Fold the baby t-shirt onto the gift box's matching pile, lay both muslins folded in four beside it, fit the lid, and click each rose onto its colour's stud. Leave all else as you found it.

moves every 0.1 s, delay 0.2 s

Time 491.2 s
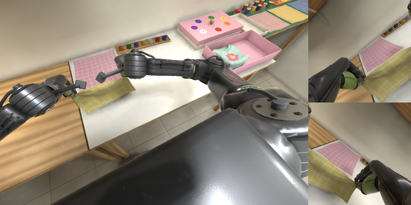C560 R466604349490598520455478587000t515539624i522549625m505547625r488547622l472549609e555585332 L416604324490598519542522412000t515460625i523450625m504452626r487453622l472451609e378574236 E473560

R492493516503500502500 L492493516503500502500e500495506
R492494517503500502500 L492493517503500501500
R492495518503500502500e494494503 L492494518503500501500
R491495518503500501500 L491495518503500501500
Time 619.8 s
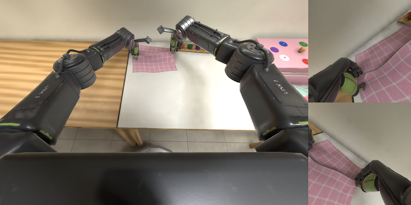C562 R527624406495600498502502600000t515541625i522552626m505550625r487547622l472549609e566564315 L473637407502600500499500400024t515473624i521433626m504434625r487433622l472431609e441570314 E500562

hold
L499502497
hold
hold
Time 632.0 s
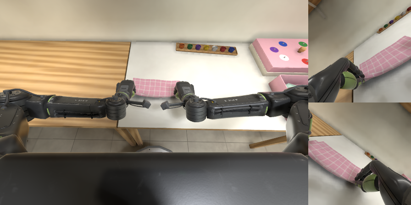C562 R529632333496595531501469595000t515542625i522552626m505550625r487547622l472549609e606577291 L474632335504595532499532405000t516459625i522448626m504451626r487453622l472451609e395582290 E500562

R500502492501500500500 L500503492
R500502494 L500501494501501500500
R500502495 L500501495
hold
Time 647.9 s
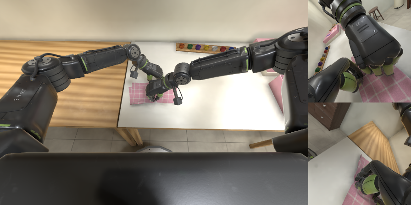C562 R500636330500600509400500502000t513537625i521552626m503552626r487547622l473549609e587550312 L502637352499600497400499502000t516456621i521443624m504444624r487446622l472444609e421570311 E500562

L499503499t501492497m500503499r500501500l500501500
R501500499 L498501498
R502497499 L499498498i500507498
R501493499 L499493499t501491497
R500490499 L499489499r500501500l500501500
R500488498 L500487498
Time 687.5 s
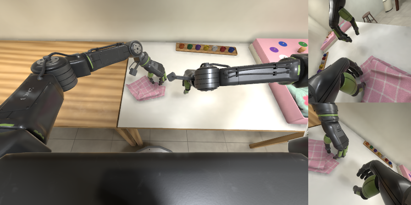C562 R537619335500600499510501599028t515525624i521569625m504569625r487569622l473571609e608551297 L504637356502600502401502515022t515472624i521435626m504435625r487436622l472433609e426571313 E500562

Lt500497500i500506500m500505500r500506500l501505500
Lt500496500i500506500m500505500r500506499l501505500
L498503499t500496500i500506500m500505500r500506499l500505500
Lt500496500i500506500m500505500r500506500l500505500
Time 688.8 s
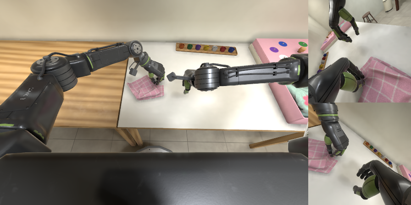C562 R537619335500600499510501599028t515525624i521569625m504569625r487569622l473571609e608551297 L504637356502600502401501515000t515463625i521450626m504450625r487453622l472451609e426571313 E500562

Lm501502499
L499502498
Lm500502499
hold
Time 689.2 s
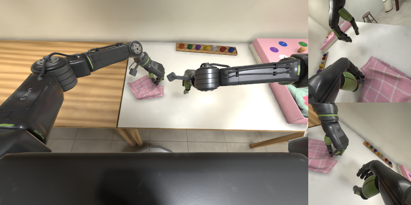C562 R537619335500600499510501599028t515525624i521569625m504569625r487569622l473571609e608551297 L504637356502600502401502515000t515461624i521450626m504454624r487453622l472451609e426571312 E500562

hold
L499499499
L499497499
L498495499
L497491499
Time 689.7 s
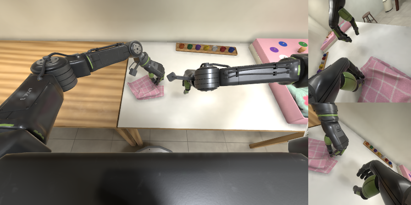C562 R537619335500600499510501599028t515525624i521569625m504569625r487569622l473571609e608551297 L504637355502600502401501516000t515461624i521450626m504455623r487453622l472451609e426571312 E500562

L497488499
L498487499500500501500
L499487499
L499486499
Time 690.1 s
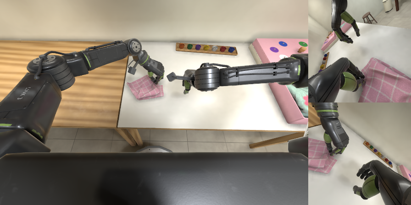C562 R537619335500600499510501599028t515525624i521569625m504569625r487569622l473571609e608551297 L503634355502600502401501515000t514461624i522449626m504455623r487453622l472451609e424569312 E500562

L498487499
L497489499499500501500
L498490500
hold
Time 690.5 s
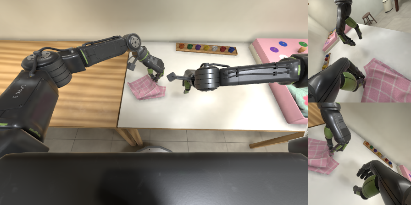C562 R537619335500600499510501599028t515525624i521569625m504569625r487569622l473571609e608551297 L503629355501600502401500516000t514461624i522449626m504455623r487453622l472451609e423567313 E500562

hold
hold
L499499498
hold
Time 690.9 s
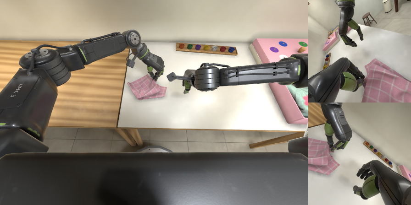C562 R537619335500600499510501599028t515525624i521569625m504569625r487569622l473571609e608551297 L502626356500600501401500515000t514461624i522449626m504455623r487453622l472451609e423565313 E500562

L499499499
hold
hold
hold
hold
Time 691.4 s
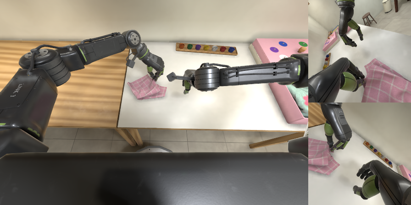C562 R537619335500600499510501599028t515525624i521569625m504569625r487569622l473571609e608551297 L502626355500600501401500516000t514461624i522449626m504455623r487453622l472451609e423565313 E500562

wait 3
R499499499 L498497499
R498499500 L496495500
R496500500 L494492501
R494500501 L492491501500499500500
R493500501 L490489502
R492500501499500499500 L489488502500499500500
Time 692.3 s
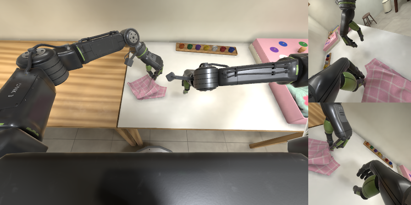C562 R536620335500600499510501599028t515525624i521569625m504569625r487569622l473571609e607551297 L501624356500600501401500515000t514461624i522449626m504455623r487453622l472451609e422565313 E500562

R491501502 L488488502500499499500e492492499
R491502503 L488490502500499499500
R490503502 L488491502500499500500
R488503502500500499500 L488491502500499500500
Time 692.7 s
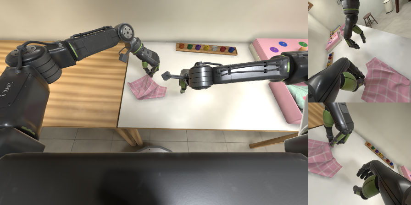C562 R533620336501600498510502599028t515525624i521569625m504569625r487569622l473571609e604552300 L496620357500600501401500514000t514461624i522449626m504455623r487453622l472451609e419562312 E500562

R486504504 L487491502500498499500
R485505505 L486493502500497498500
R484506505 L486494501500498497500
R483507505 L485495501500498497500
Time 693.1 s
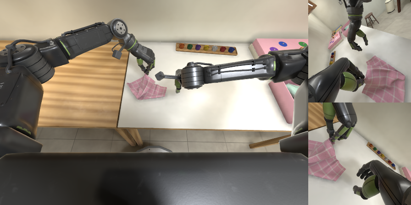C562 R528623338502600497511502599028t515525624i521569625m504569625r487569622l473571609e599553304 L491617358501600501401501511000t514461624i522449626m504455623r487453622l472451609e415560311 E500562

R482508505e482505510 L485495502499498497500
R481508506e481505510 L485496502499498497500
R483507506e483506508 L487497502500498498500
R485506505e483505507 L489497501500498498500
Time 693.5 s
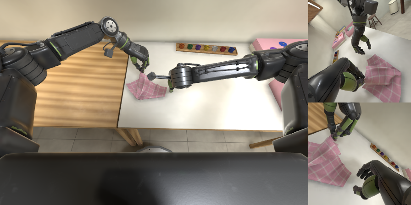C562 R520626341502600497511502599028t515525624i521569625m504569625r487569622l473571609e592556308 L485615360506600500401506508000t514461624i522449626m504455623r487453622l472451609e410561309 E500562

R488504504 L492497500
R492503502 L494499500500499499500
R496501500 L497499500
hold
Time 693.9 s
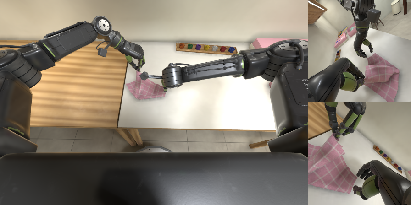C562 R514628343502600497511502599028t515525624i521569625m504569625r487569622l473571609e585557311 L481614360508600500401508506000t514461624i522449626m504455623r487453622l472451609e406561307 E500562

hold
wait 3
R502499500 L502499499
hold
hold
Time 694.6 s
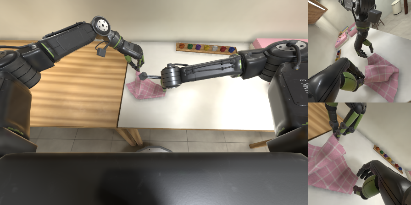C562 R514629343501600497511502599028t515525624i521569625m504569625r487569622l473571609e584558311 L480614361509600500401509505000t514461624i522449626m504455623r487453622l472451609e406561306 E500562

hold
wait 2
R501502499
R501505500501501500500
R501507501501502501500
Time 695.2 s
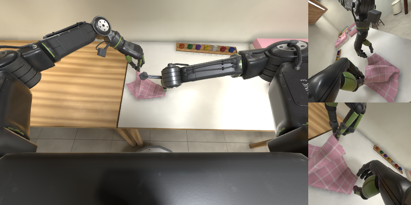C562 R514629343501600498511502599028t515525624i521569625m504569625r487569622l473571609e584558311 L480614361509600500401509505000t514461624i522449626m504455623r487453622l472451609e406561306 E500562

R501508501
R502509500500501501500
R502509500500502500500
R501507501500502500500
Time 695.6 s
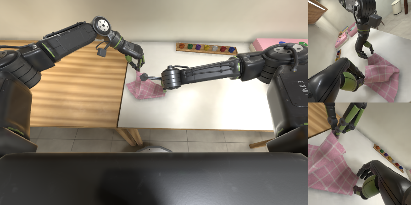C562 R514632344501600498512502599028t515525624i521569625m504569625r487569622l473571609e584560311 L480614361509600500401509505000t514461624i522449626m504455623r487453622l472451609e406561306 E500562

R500506501
R500503500500501501500
hold
R501499499
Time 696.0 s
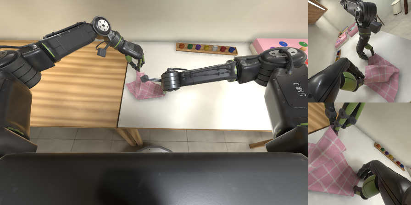C562 R515636345500600498515502599028t515525624i521569625m504569625r487569622l473571609e584563311 L480614361509600500401509505000t514461624i522449626m504455623r487453622l472451609e406561306 E500562

hold
hold
R500500499
R500502499
R500503499
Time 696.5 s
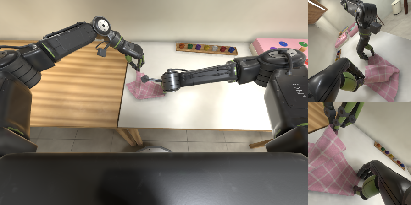C562 R515636345499600498515502599028t515525624i521569625m504569625r487569622l473571609e584563310 L480614361509600500401509505000t514461624i522449626m504455623r487453622l472451609e406561306 E500562

hold
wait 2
Ri500500501m500500501
hold
hold
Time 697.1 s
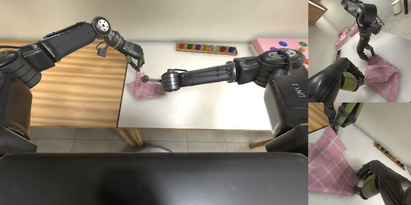C562 R515636345499600499515501599028t515525624i521568625m504568625r487569622l473571609e584563311 L480614361509600500401509505000t514461624i522449626m504455623r487453622l472451609e406561307 E500562

hold
Rm500501500
Ri500502500m500502500
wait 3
R500502498501500499500m500501501
R500502497502500499500i500502501
hold
R501503498
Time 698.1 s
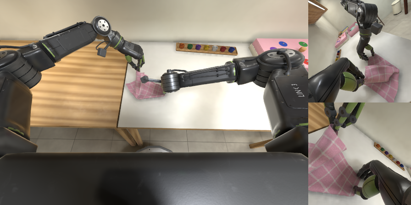C562 R515636345500600500515500599028t515525624i521568625m504569625r487569622l473571609e583563311 L480614361509600500401509505000t514461624i522449626m504455623r487453622l472451609e406562307 E500562

Ri501501500
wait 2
R501502499t500504500i500494500m500495500r500495500l500495500
hold
Rt500504500i500493500m500494500r500495500l500495500
Rt500504500i500493500m500494500r500495500l500495500
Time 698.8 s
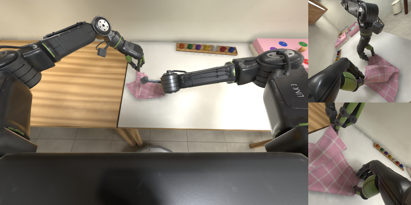C562 R515636345500600501515499599027t515526624i521568626m504568626r487568622l473570609e583564311 L480614361509600500401509505000t514461624i522449626m504455623r487453622l472451609e406562307 E500562

R501503498i500493500m500495500r500495500l500495500
Rt500504500i500493499m500494499r500495500l500495500
Rt500504500i500493500m500495500r500495500l500495500
R501502498t500504500i500494500m500495500r500495500l500495500
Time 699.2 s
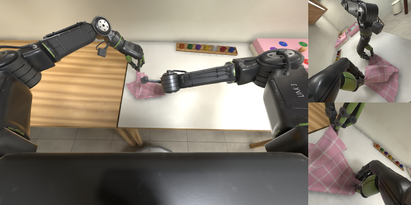C562 R515636345500600501515499599013t515531624i521558626m504560626r487561622l472562609e583564311 L480614361509600500401509505000t514461624i522449626m504455623r487453622l472451609e406561307 E500562

Rt500505500i500494499m500495500r500494500l500495500
Rt500505500i500494498m500495500r500494500l500495500
Rt500505500m500495500r500494500l500495500
R501503499t500501500m500495500r500495500l500495500
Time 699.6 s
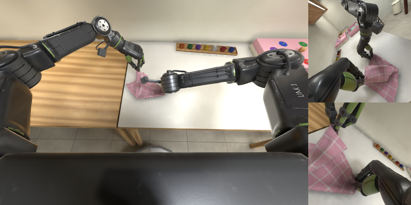C562 R515636345500600501515499599002t515535624i521551626m504553625r487554622l472556609e583564311 L480614361509600500401509505000t514461624i522449626m504455623r487453622l472451609e406561307 E500562

Rt501507498m500498499l500496500
R501503498t501514496i498493498m500497498
Rt502521493i498490496m501496497
Ri498489495m501495497
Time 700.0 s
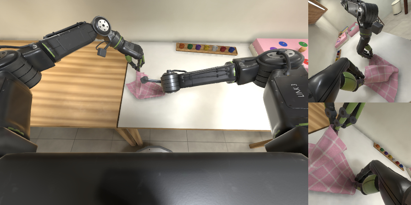C562 R515636345500600501515499599000t515535625i522550625m504550626r487548622l472550609e583564311 L480614361509600500401509505000t514461624i522449626m504455623r487453622l472451609e406561307 E500562

Rt503521492m501494497
R501502498
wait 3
R501497499
R502495498
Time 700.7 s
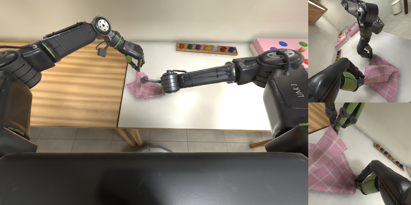C562 R515636345500600501515499599000t514536625i520549625m505551626r487547622l472549609e583564311 L480614361509600500401509506000t514461624i522449626m504455623r487453622l472451609e406561307 E500562

R502492498
R502489498
R502487499
R501487499
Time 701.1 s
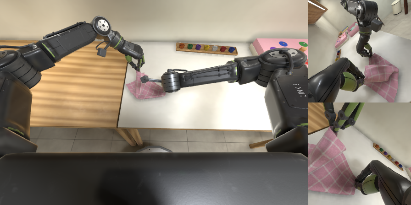C562 R515634345500600500515500599000t514536625i520549625m505551626r487547622l472549609e584563310 L480614361509600500401509505000t514461624i522449626m504455623r487453622l472451609e406561306 E500562

R501487499
R502487499
R502489499
R501491499
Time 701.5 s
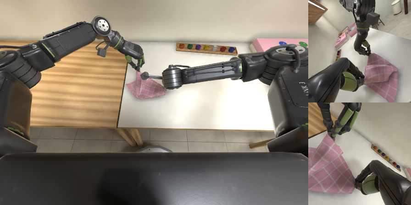C562 R516629344500600500515499599000t514536625i520549625m505551626r487547622l472549609e585560310 L480614361509600500401509505000t514461624i522449626m504455623r487453622l472451609e406561306 E500562

hold
hold
hold
hold
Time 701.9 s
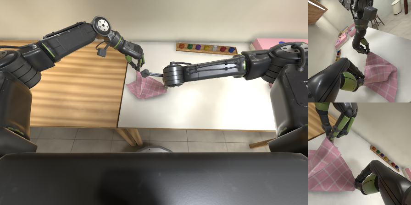C562 R516626344500600500515500599000t514536625i520549625m505551626r487547622l472549609e586559310 L480614361509600500401509505000t514461624i522449626m504455623r487453622l472451609e406561306 E500562

R501497500 L500498499
R502494501500500501500 L500497499
R503491502501499501500e505492499 L499495500501499499500
R504490502 L498494500
R505487503501498501500 L498494500501499499500
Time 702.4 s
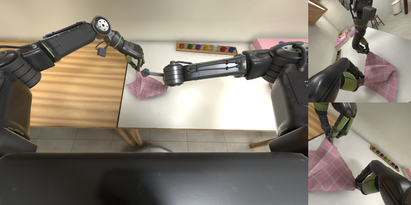C562 R516625345500600500515500599000t514536625i520549625m505551626r487547622l472549609e587558310 L480614361509600500401509505000t514461624i522449626m504455623r487453622l472451609e406561306 E500562

R505485505502498501500 L498492500501499498500
R506483506502498501500 L497491500502499498500
R506483505502498501500 L497491500
R506481506502498501500 L498490500501499499500
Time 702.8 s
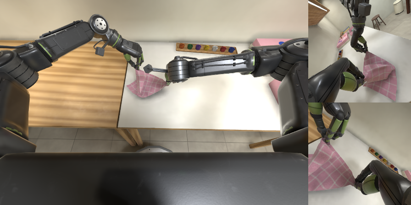C562 R518620347499600502513498599000t514536625i520549625m505551626r487547622l472549609e590555309 L479611361511599502401511504000t514461624i522449626m504455623r487453622l472451609e404561306 E500562

R506481507502498501500 L498489500501498498500
R506481507502498501500 L498487499502498498500
R506480507503498501500e508487496 L498486498502499498500
R505479508503497501500 L498485498502499497500
